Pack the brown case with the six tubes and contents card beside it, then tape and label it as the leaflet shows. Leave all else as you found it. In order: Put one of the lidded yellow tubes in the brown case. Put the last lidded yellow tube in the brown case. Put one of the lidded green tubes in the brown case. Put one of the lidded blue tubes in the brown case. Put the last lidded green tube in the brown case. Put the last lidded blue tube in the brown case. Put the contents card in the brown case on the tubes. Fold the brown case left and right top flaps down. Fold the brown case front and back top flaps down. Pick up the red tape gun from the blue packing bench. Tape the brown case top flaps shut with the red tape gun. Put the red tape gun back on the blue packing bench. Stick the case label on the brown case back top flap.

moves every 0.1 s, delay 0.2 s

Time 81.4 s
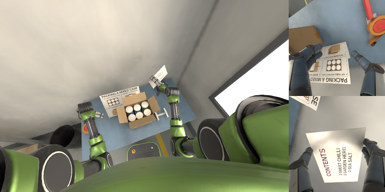C559 R521673388436522573452414484126t500428645i512571646m488571646e550660259 L400703323520598506403519514073t500545645i512456647m488455647e441660239

R457486463515464468500
R463488462516465467500
R468489462516465467500
R473489462516466467500
R478489462517467467500
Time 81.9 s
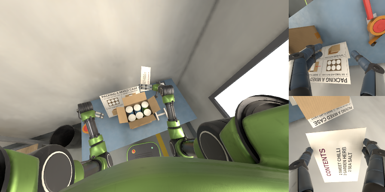C559 R503668374422543545437446444126t500428645i512571646m488571646e550660258 L400703323520598506403519514073t500545645i512456647m488455647e441660239

R484489463517467467500
R489488465518468466500
R495487468518468466500
R498486470518469466500
R502485472519469465500
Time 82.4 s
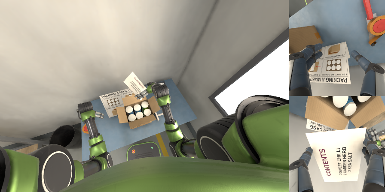C559 R495664359436573524458492410126t500428645i512571646m488571646e550660256 L400703323520598506403519514073t500545645i512456647m488455647e441660239

R505486475519470465500
R507494479517470464500
R508503484515472465500
R506507490510480475500
R504505495505490486500
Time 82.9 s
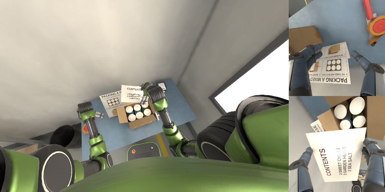C559 R497660348470593523506526404126t500428645i512571646m488571646e550660255 L400703323520598506403519514073t500545645i512456647m488455647e441660239

hold
hold
hold
hold
hold
L501499499
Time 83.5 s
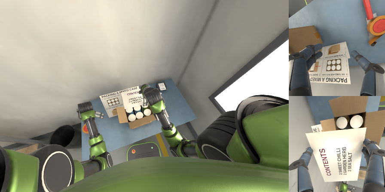C559 R498662347484595526523529407126t500428645i512571646m488571646e551660254 L400703323520598506403519514073t500545645i512456647m488455647e441660239

R502500499 L502499499
hold
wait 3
R500522499498497495500
R500545499495495491500
R501563498492496489500
